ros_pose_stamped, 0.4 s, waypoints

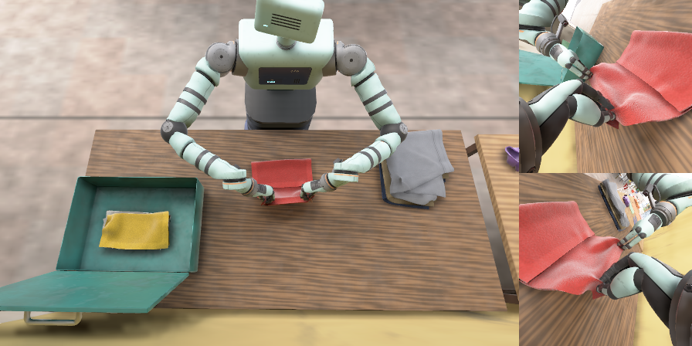R 553 -70 111, 22 1 -98, -6 100 0, 0, tips 11 35 104, 16 48 103, 3 46 106. L 540 94 113, 22 1 -98, -6 100 0, 0, tips 13 -34 104, 18 -46 105, 3 -43 105. Base. Camera 808 -77 1135, -33 -1 -94, -1 100 -1
right_pose: {position: {x: 0.5531, y: -0.0696, z: 0.1115}, orientation: {x: -0.028, y: 0.994, z: 0.001, w: 0.110}}
right_gripper: {position: 0.0000}
right_thumb: {thumb_x: 0.0113, thumb_y: 0.0355, thumb_z: 0.1037}
right_index: {index_x: 0.0156, index_y: 0.0480, index_z: 0.1034}
right_middle: {middle_x: 0.0028, middle_y: 0.0460, middle_z: 0.1062}
left_pose: {position: {x: 0.5400, y: 0.0940, z: 0.1127}, orientation: {x: -0.029, y: 0.993, z: 0.003, w: 0.110}}
left_gripper: {position: 0.0000}
left_thumb: {thumb_x: 0.0126, thumb_y: -0.0339, thumb_z: 0.1041}
left_index: {index_x: 0.0176, index_y: -0.0461, index_z: 0.1054}
left_middle: {middle_x: 0.0027, middle_y: -0.0428, middle_z: 0.1051}
base: {forward: 0.0000, left: 0.0000, turn_left: 0.000}

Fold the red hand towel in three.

right_pose: {position: {x: 0.5172, y: -0.0727, z: 0.1236}, orientation: {x: -0.028, y: 0.985, z: 0.001, w: 0.170}}
right_thumb: {thumb_x: 0.0174, thumb_y: 0.0663, thumb_z: 0.0852}
right_index: {index_x: 0.0166, index_y: 0.0327, index_z: 0.0962}
right_middle: {middle_x: 0.0043, middle_y: 0.0314, middle_z: 0.0987}
left_pose: {position: {x: 0.5049, y: 0.0925, z: 0.1244}, orientation: {x: -0.029, y: 0.985, z: 0.007, w: 0.172}}
left_thumb: {thumb_x: 0.0178, thumb_y: -0.0665, thumb_z: 0.0848}
left_index: {index_x: 0.0157, index_y: -0.0233, index_z: 0.0931}
left_middle: {middle_x: 0.0043, middle_y: -0.0312, middle_z: 0.0980}
base: {forward: 0.0000, left: -0.0001, turn_left: 0.000}
